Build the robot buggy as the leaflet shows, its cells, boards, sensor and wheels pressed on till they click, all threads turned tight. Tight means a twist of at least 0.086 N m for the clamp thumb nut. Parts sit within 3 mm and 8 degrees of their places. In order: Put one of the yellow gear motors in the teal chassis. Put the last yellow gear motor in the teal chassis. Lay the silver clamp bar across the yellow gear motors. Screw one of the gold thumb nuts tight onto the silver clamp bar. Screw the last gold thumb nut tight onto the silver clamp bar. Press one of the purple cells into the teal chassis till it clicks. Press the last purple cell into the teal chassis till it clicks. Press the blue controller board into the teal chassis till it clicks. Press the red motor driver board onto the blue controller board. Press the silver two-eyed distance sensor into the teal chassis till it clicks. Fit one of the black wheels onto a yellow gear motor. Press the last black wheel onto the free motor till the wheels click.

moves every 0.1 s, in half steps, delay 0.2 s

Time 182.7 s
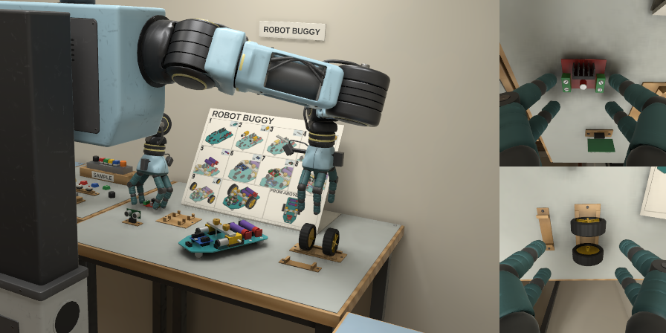C515 R544603562500600500545500589080t519452631i519548631m481548631r481452631e547532487 L435630628492598484590500456053t519534631i519465631m481466631r481534631e379541604

Lt500501500i500499500m500512500r500488500
Lt500492498i500513497m500510497r500491498
Lt500478492i500535486m500527487r500473488
Lt500465483i500550471m500539472r500461473
Lt500463481i500553466m500537472r500463471
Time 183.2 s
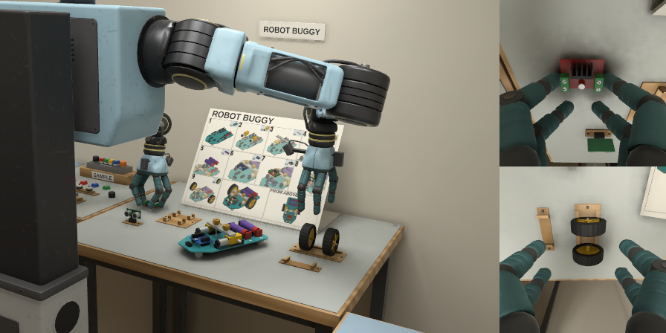C515 R544603562500600500545500589080t519452631i519548631m481548631r481452631e547532487 L435630628492598484590500456041t519528631i519470631m481483630r481517630e379541604

L499488497t500462481i500555464m500529478r500471477
L499476497m500528479
L500456494501502498500e488472511
L505442485500504500500m500528478
L519432458500508500500
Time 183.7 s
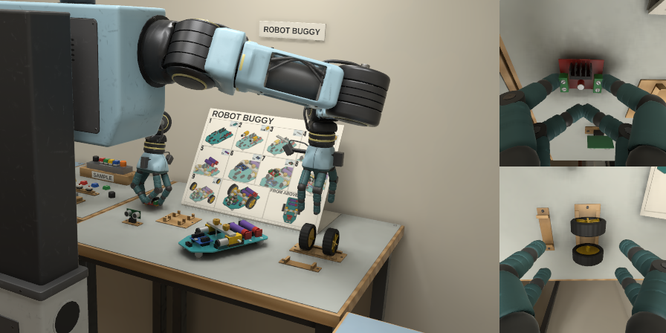C515 R544603562500600500545500589080t519452631i519548631m481548631r481452631e547532487 L435629628492598484590500456038t519525630i519471631m481496624r481505625e378540604

L537434428500512500500
L552450401500518500500
L560470387500520500500
L564488380499522502500
L565496378497522501500
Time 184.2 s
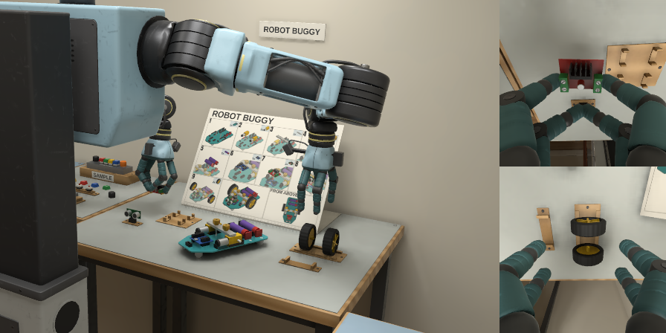C515 R544603562500600500545500589080t519452631i519548631m481548631r481452631e547532487 L441616616491599486586500449038t519525630i519471631m481496624r481505625e376533606

L566498376497524501500
L566500376498524499500
L564500375498526499500
L564500375499524497500
L563498377501524498500
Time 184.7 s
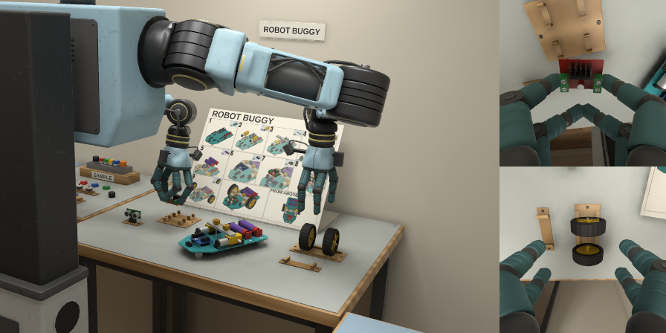C515 R544603562500600500545500589080t519452631i519548631m481548631r481452631e547532487 L455615591488598487576501435038t519525630i519471631m481496624r481505625e389535604

L564498380500522500500
L561500383500520500500
L556504392498516499500
L544510411499512497500
L533514435
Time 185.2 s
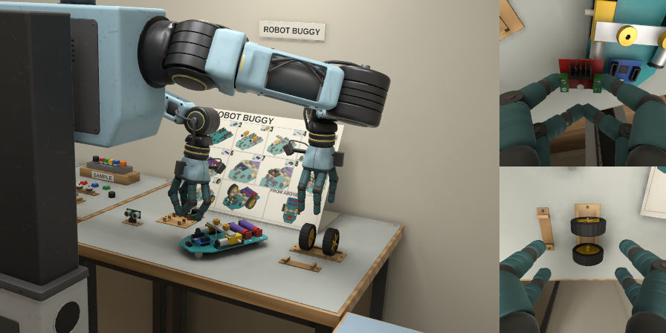C515 R544603562500600500545500589080t519452631i519548631m481548631r481452631e547532487 L469616566485598489564501423038t519525630i519471631m481496624r481505625e406538597

L518512462501504498500
hold
L500502494
hold
hold
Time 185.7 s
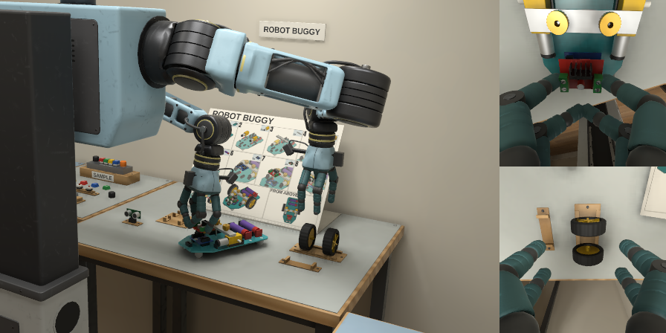C515 R544603562500600500545500589080t519452631i519548631m481548631r481452631e547532487 L475618555485598490561501421038t519525630i519471631m481496624r481505625e415540589

L495506496500502500500
L495510494502502501500
L495514494
L497514497
L496512499
L496512499
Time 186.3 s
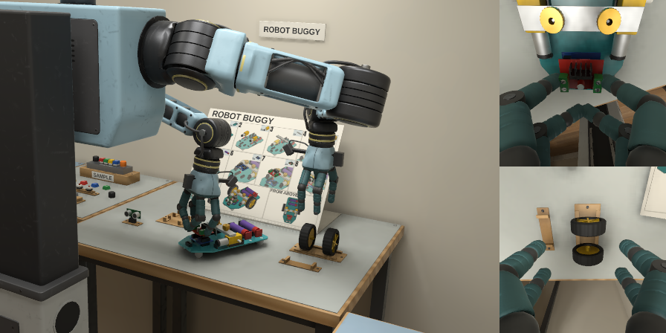C515 R544603562500600500545500589080t519452631i519548631m481548631r481452631e547532487 L474620554485598491560502420038t519525630i519471631m481496624r481505625e416541589

L496512499
L498512499
L498512499
L498514499
L498518499
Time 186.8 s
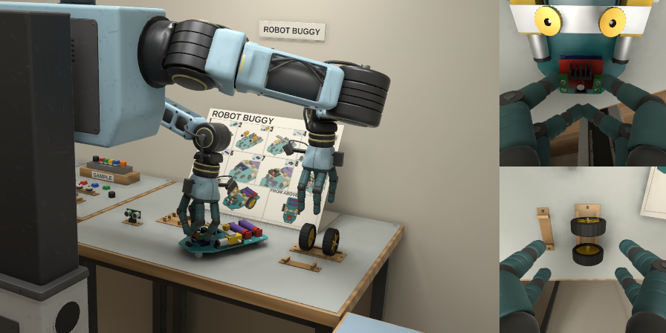C515 R544603562500600500545500589080t519452631i519548631m481548631r481452631e547532487 L474622554485598491560502420038t519525630i519470631m481496624r481505625e416542588

L498522499
hold
hold
hold
L498508499t500471488i500546477m500522485r500477484
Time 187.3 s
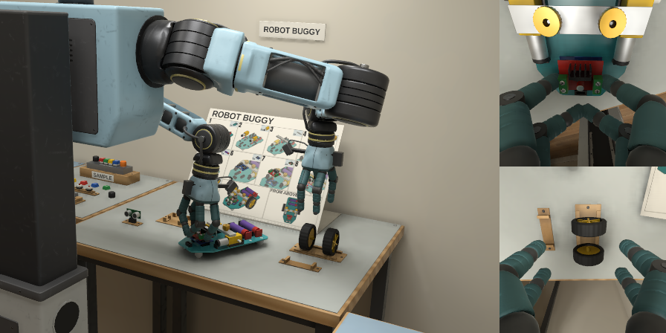C515 R543603561500600500545500589080t519452631i519548631m481548631r481452631e547532487 L474623554486599492560502420038t518524630i519470631m481496624r481505625e416542587

L498500499497502501500t500490498i500518496m500508496r500492496
Lt500501500i500499500m500499500r500501500
R498498499 L496500499t500503500i500497500m500497500r500503500
Lt500505500i500496500m500495500r500504500
Lt500513501i500490500m500478505r500521504
L496498499t500513501m500476506r500524505
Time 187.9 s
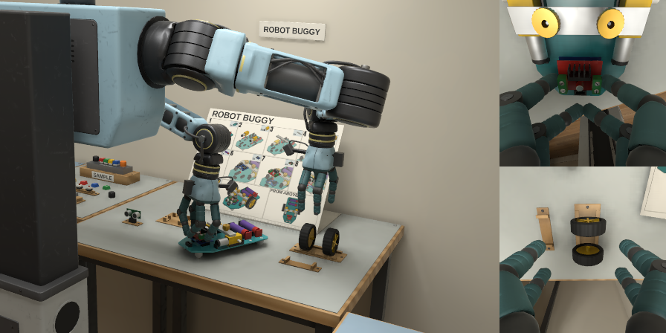C515 R544603562500600500545500589080t519452631i519548631m481548631r481452631e547532487 L474623554486599492560502420042t518526630i519467631m481494625r481507626e416542588

L498496499t500506501i500496500m500477505r500522505
L498482499i500503500m500486502r500514502
L496466501t500497500i500505500m500492501
L484456510500498500500r500504500
L470454524500494500500m500497500
